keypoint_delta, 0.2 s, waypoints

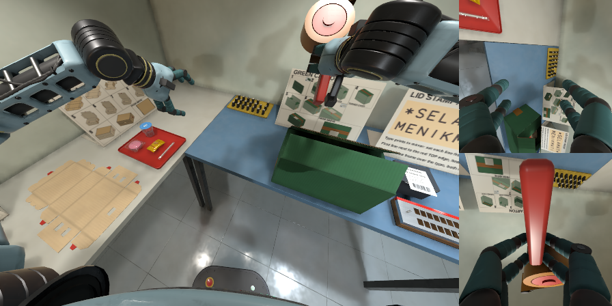R 252 143 426, 25 39 89, -96 0 27, 15, tips 19 -15 129, 19 16 130, -19 16 131, -19 -15 130. L -148 241 442, 30 71 64, 31 -71 64, 81, tips 19 48 131, 19 -48 131, -19 -49 131, -19 49 131. Base. Head 6 49. Camera 581, 0 76 66, 100 0 0

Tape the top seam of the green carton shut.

R502496496486500504514500496t500516493i500470484m500468481r500529484 L502498496501497503499503497i500500500m500501499r500499499 B499499500 E501500
